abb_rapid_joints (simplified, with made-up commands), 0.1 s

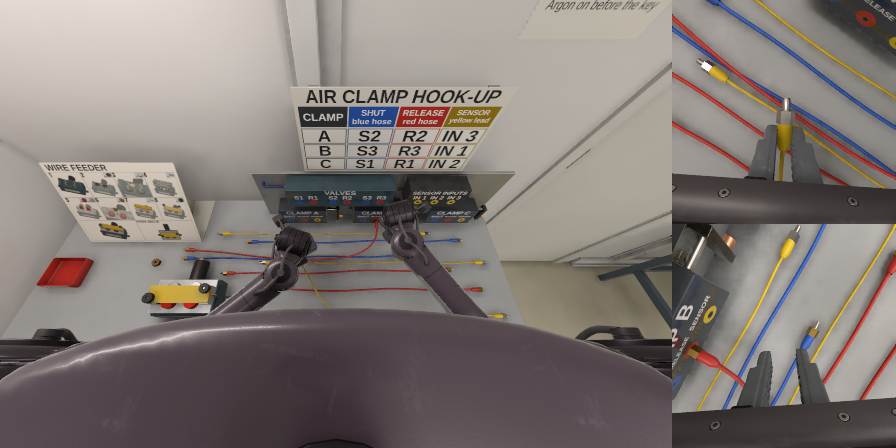R joints 1 20 -31 103 25 -92 64, 447 -204 109, 17 -23 -96, -83 -56 -1, 22. L joints -1 24 -46 110 33 -88 45, 391 124 104, 24 14 -96, 49 -87 0, 12. Torso joints 934. Base. Head 0 60. Camera 121 0 778, 50 0 -87, 0 -100 0
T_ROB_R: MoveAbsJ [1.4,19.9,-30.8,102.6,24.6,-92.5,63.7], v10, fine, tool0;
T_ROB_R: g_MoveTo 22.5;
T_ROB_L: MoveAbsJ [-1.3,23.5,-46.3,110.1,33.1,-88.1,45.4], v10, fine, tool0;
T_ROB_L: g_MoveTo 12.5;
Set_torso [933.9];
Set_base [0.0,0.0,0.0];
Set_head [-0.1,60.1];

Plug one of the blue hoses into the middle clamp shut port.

T_ROB_R: MoveAbsJ [3.0,20.9,-33.6,100.4,28.9,-94.3,70.9], v150, fine, tool0;
T_ROB_L: MoveAbsJ [-0.9,17.1,-41.4,104.9,26.5,-84.7,36.7], v300, fine, tool0;
T_ROB_L: g_MoveTo 0.0;
Set_base [0.1,0.0,0.0];
Set_head [-0.2,60.0];
